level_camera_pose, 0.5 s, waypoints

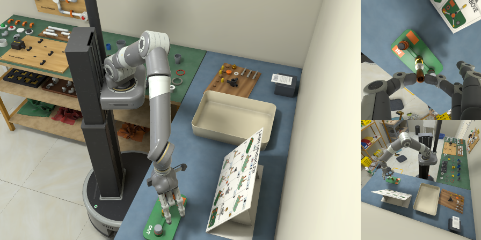R -67 1259 807, 2 100 -5, 45 -5 -89, 14, tips 0 -21 157, 30 95 176, 0 17 159, -30 100 175. Base. Camera 1413, 0 71 70, 100 0 0
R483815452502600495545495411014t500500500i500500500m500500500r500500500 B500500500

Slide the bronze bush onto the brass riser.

R483822452502600495545495411000t500505498m500492496 B501500500
